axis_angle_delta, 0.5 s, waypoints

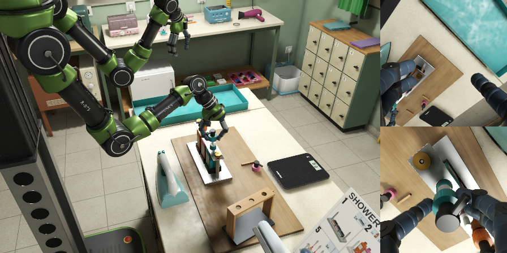R 585 -87 209, 1 -1 -100, -86 51 -1, 32, tips 0 -20 146, 12 23 147, -12 34 146. L 556 278 433, 0 0 -100, 79 62 0, 69, tips 0 44 146, 12 -43 147, -12 -43 147. Base. Camera 236 -1040 1006, 21 78 -59, 96 -28 -3

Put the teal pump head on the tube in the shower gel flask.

right position: 0.1 -0.2 -0.1; rotation: 0.38 -0.28 -0.88 0.1; gripper: 1.7; thumb: 0.0 0.4 -0.1; index: 0.0 -0.6 -0.1; middle: 0.0 0.0 0.0
left position: 0.0 0.0 0.0; rotation: 1.00 -0.09 0.02 0.1; gripper: 7.0; thumb: 0.0 0.0 0.0; index: 0.0 0.0 0.0; middle: 0.0 0.0 0.0
base: 0.0 0.0 0.0
